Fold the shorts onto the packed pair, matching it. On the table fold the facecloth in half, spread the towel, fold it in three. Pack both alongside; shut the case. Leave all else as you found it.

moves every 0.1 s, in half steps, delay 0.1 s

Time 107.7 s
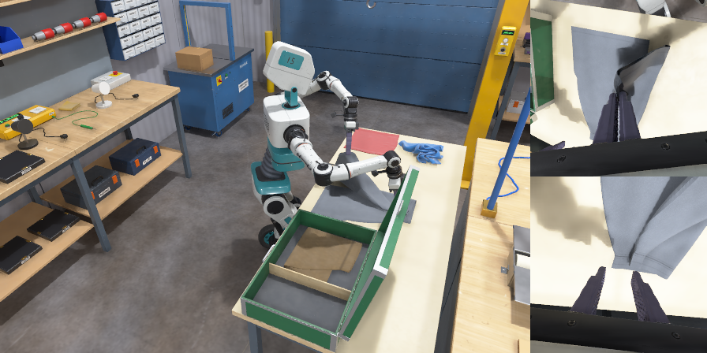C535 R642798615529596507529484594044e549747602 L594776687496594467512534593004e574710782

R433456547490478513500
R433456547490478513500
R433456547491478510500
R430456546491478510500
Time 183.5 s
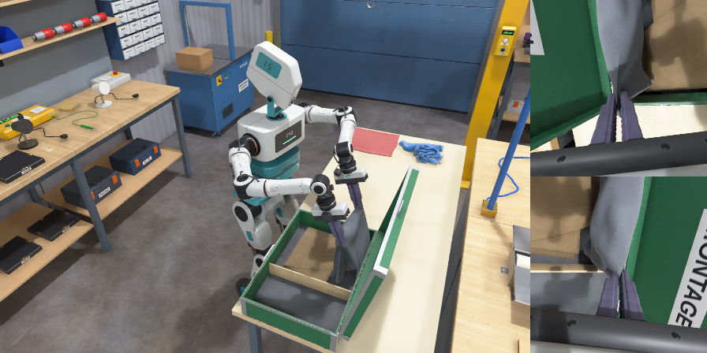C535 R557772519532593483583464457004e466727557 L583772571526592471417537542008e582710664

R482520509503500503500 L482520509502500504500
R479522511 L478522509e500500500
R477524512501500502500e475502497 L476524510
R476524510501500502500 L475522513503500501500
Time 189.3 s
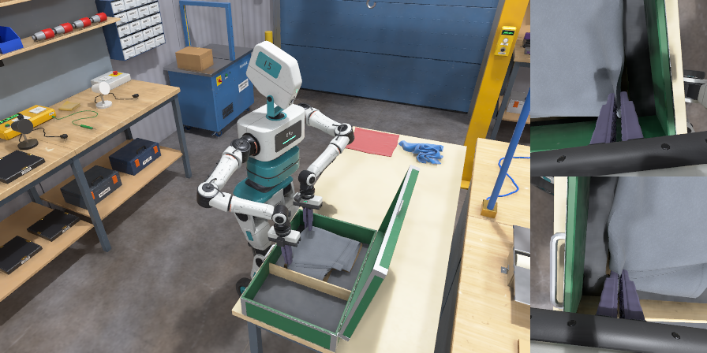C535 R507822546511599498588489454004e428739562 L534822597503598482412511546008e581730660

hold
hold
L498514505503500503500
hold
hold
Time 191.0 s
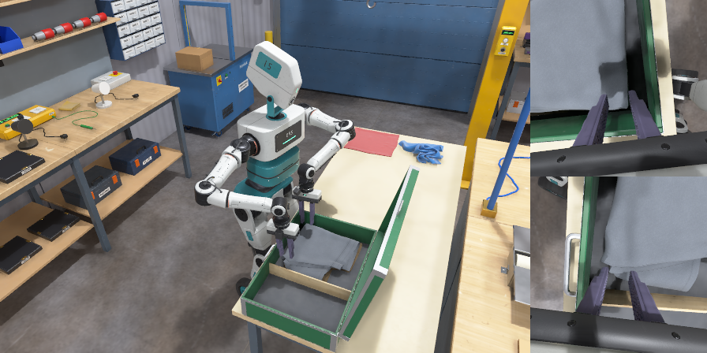C535 R505811546510599498589490455036e426737563 L532812599502599484412509546036e582725661

R517446489502500499500 L517444489
R527448482504500498500e525486487 L527446480
R532448478504500498500e531484487 L531448476
R532446478504500498500 L531448476
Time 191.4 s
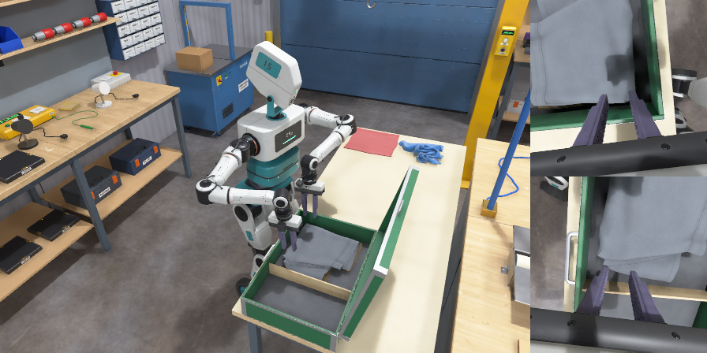C535 R509799544511599500589490455036e429734562 L536800596502599484412509546036e583720663

R532446478504500498500 L530446479
R530448479504500498500 L530448479
R529448477504500498500 L531448476
R528450480504498498500 L528452478
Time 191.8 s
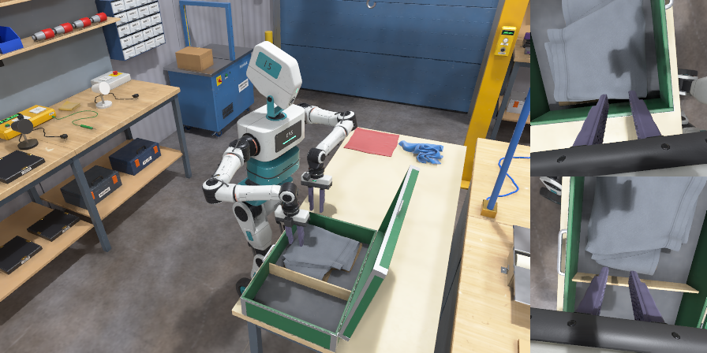C535 R516787539512599503588491454036e437731559 L543788591502599484412509546036e584715664

R519470488 L516470487
R507490495499500498500 L505490496
hold
hold
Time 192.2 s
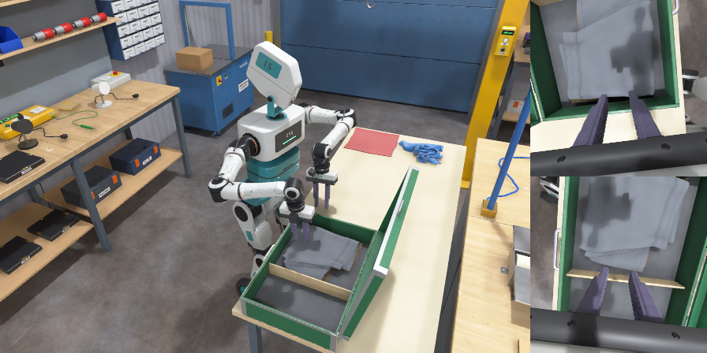C535 R520780537513599504589490455036e442730558 L547781588502599484412509546036e583713664

hold
hold
R500502500
hold
R500502500
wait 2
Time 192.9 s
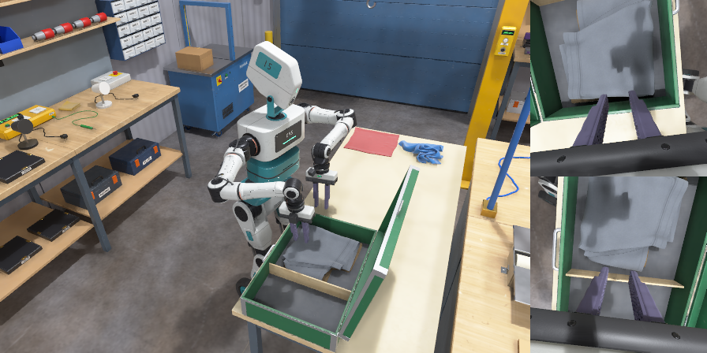C535 R520781536513599504589490455036e441730558 L546781588502599484412509546036e583713664

hold
R509490531503504501514 L519490529501504502514
R518480560503508503500 L534480557501506502500
R524474574503508503500 L544474570501508502500e556480563
R522476573503508501500 L542476571503508503500e550482564
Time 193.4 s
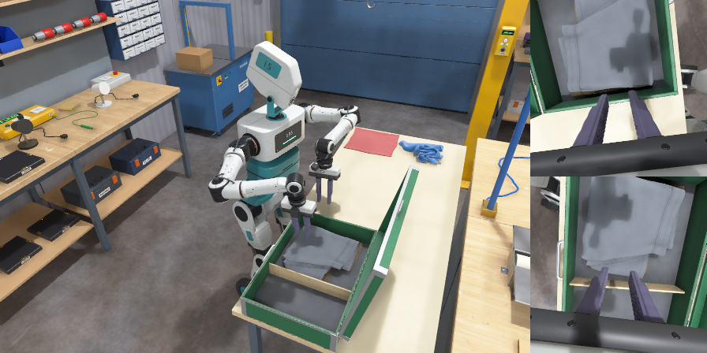C535 R522778545512599505587492451038e442729558 L551779596501599484413509549036e589712669

R520478570503508501500e514486498 L539478568503508503500
R523476571505508502500e521482498 L539476568503508503500
R523476573505508502500 L542476569503508503500
R521478571503508503500 L541476568503508503500
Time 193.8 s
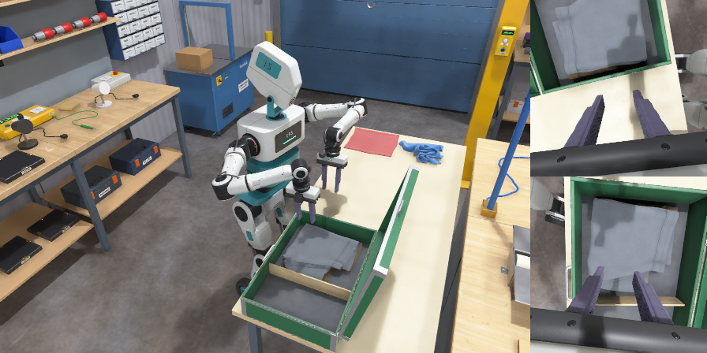C535 R527773560512599506584494446050e446726557 L560773611498599485416506554050e599708684

R521478571503506503500 L539476568503508503500
R521476571505506502500 L539476568503508503500
R523476571504508500500 L542478569503508503500
R523476571503508501500 L541476568503508503500
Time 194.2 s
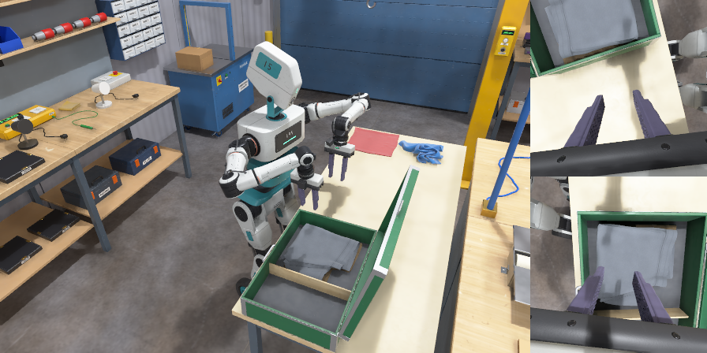C535 R532768576510599508581497441050e454724557 L569768626495599487420504559050e607709699

R521478571503508503500 L539476568503508503500
R523478571505508502500 L541476568503506503500
R523476571504508500500 L541476568503508503500e508500572
R519478568503508501500 L537478565503508501500
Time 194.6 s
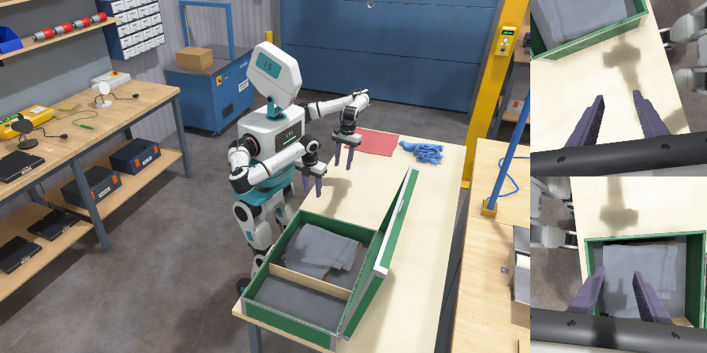C535 R537763592509599510577499436050e464720557 L578763641492599488423501564050e611710715

R511486543503504501500 L521488541
L507496512
hold
L499500498
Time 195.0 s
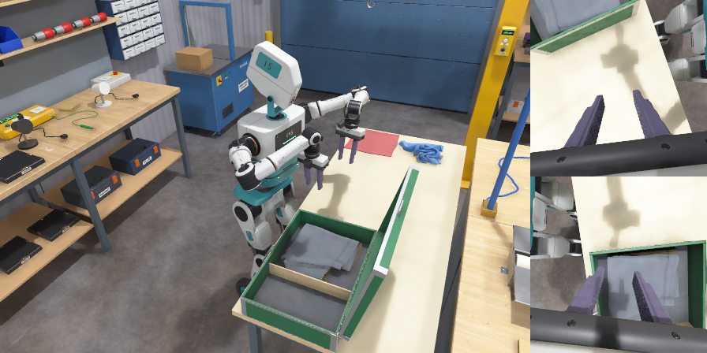C535 R539760599509599511575500434050e470717559 L582760648491599489425500566050e612710725

hold
B498500506
B496500515
B493500526
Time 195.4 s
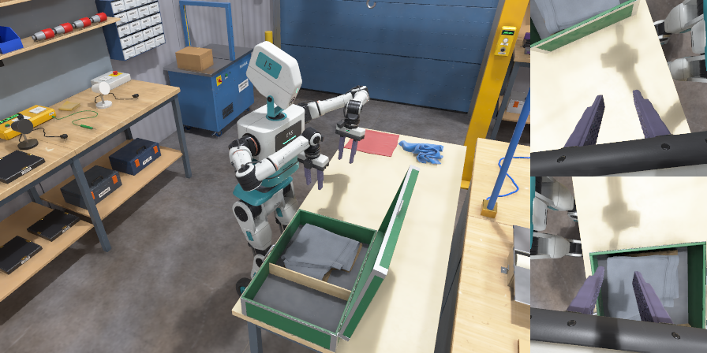C535 R540760600509599511576500435050e470717559 L582761649491599489424500565050e611710726

R501500502 L501500502 B490500536
B487499545
R501500502 L501500502 B485499554
B483499562
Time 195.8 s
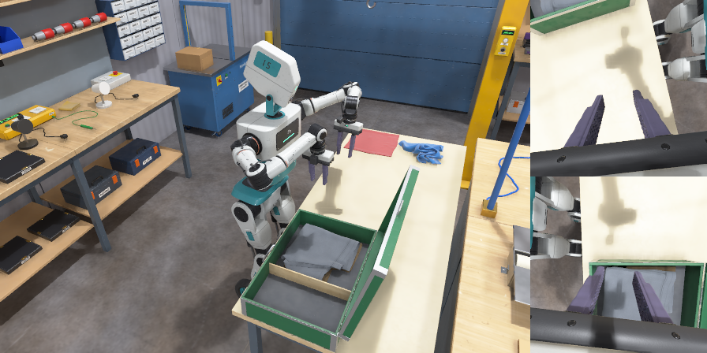C535 R546760609508599512583500444050e481717560 L583761664493599488417500556050e603710741

B481499568
R501500502 L499500503 B480499572
B479499576
B479498578
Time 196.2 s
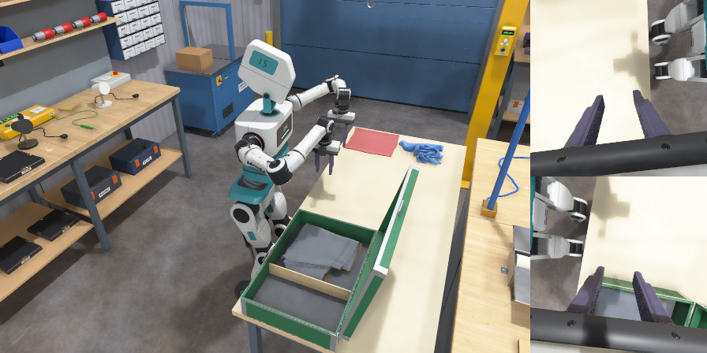C535 R555760629505599513593501463050e500717566 L578761689495599487407500537050e584710768

B479498579
B479498578
B479499575
B480499571
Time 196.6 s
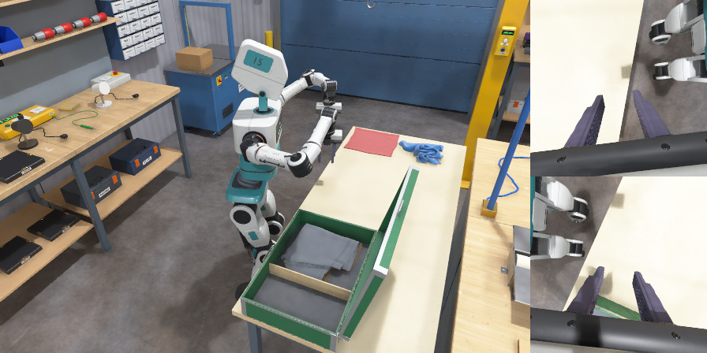C535 R559760652501599514599501486050e521717578 L568761716498599486401500514050e554710794

B482499565
B484499559
B486499551
B488499543
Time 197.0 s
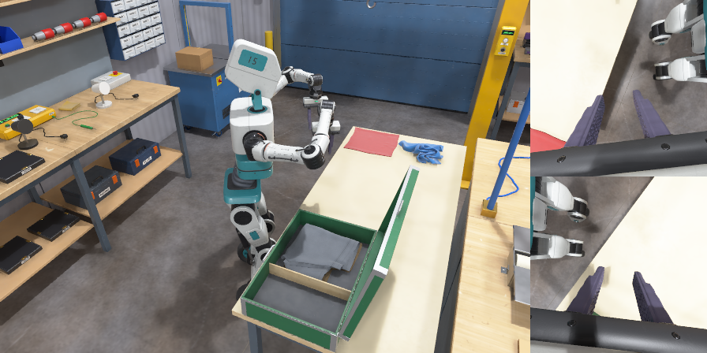C535 R558760670499599514600500505050e536717592 L554761736501599486400500494050e524710810

B491500533
R501500497 L501500497 B494500523
B497500512
R501500497 B499500505
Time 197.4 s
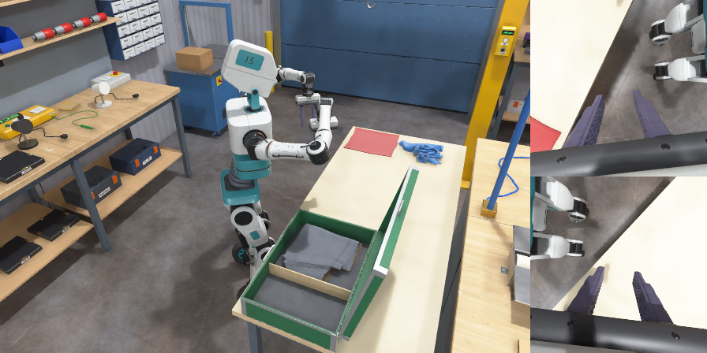C535 R557760679498599514599500514050e542717600 L547761744503599486401500485050e508710815

B500500508
L502500499 B500500519
R499500503 L501500502 B500500530
B500500540
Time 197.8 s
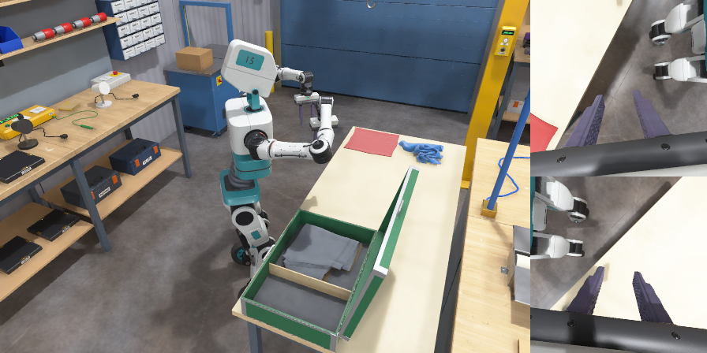C535 R557760683497599514598500518050e545717602 L545760747503599487402500481050e504710817

B500500548
R501500502 L498500501 B500500556
B500500563
B500500569
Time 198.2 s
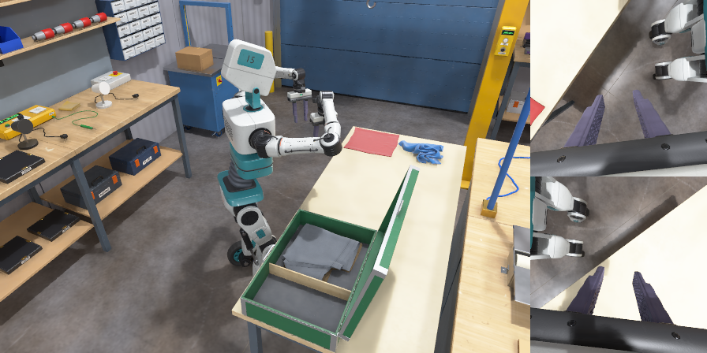C535 R558760699495599513594500533050e558717616 L536761760505599487406500466050e487710823

B500500573
B500500577
B500500579
B500500580
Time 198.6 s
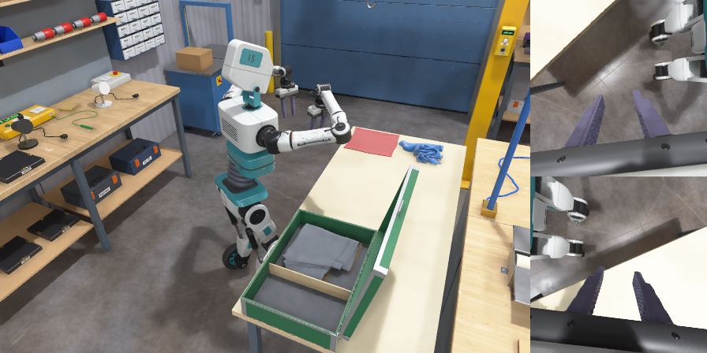C535 R555760722492599512584501554050e573717641 L520760777508599489416500446050e458710826

L498500501 B500500579
B500500577
L500500500 B500500573
B500500569
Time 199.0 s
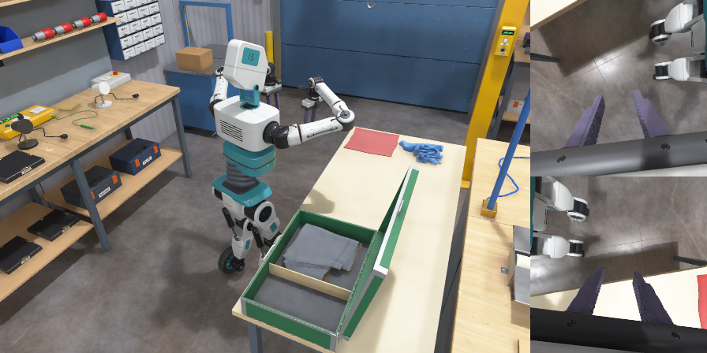C535 R546760745489599509569501572050e583717670 L499761790510599491431500428050e427710823

B500500563
B500500556
B500500549
L502500499 B500500540
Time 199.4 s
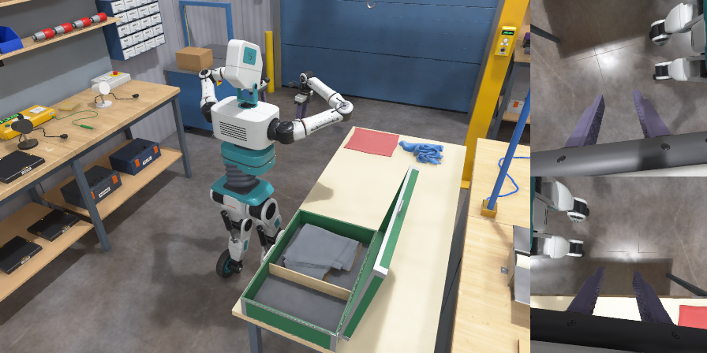C535 R536760761488599507555501584050e586717695 L481761796512599493446500416050e403710815

B500500531
B500500521
R501500497 B500500510
L502500499 B502500502
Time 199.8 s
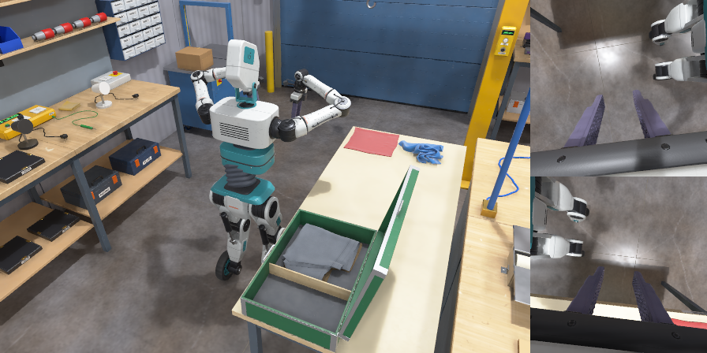C535 R530760767488599506547500588050e585717708 L472761798513599494453500412050e391710809

R502500499 B507500500
B514500500
B521500500
B528500500
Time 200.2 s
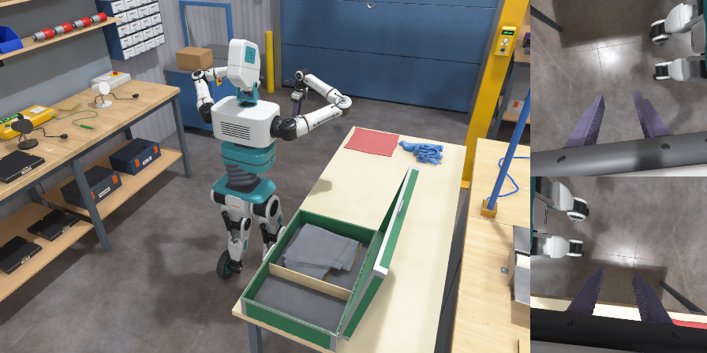C535 R532760770487599507547500588050e587717711 L474760801512599494453501412050e393710811

B534500500
B540500501
B546500501
B551500501
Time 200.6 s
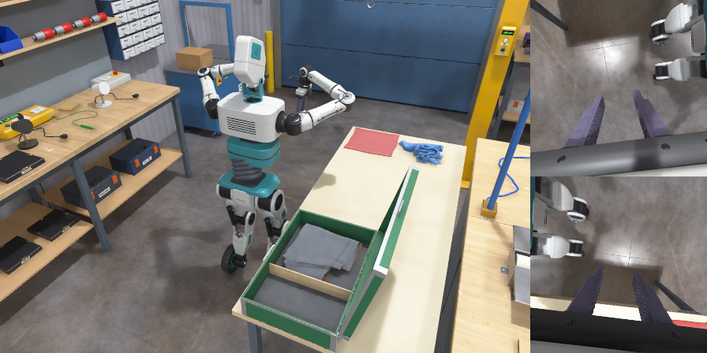C535 R539760784487599507547500588050e594717724 L482760815512599494453501412050e399710824

B556500500
B560500500
B563500500
B566500501
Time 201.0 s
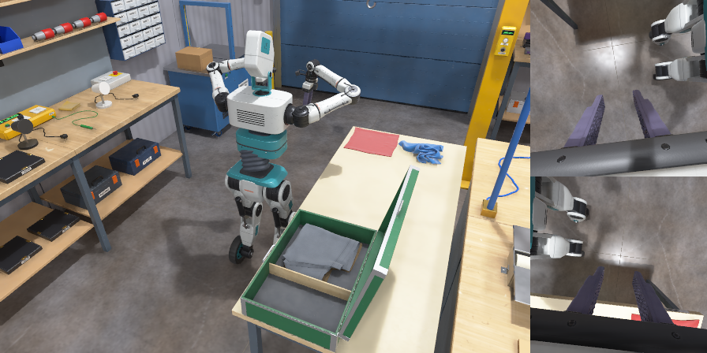C535 R551760807487599506547500588050e605717745 L494760837512599494453500412050e411710845

B569500501
B571500501
B572500500
B572500500
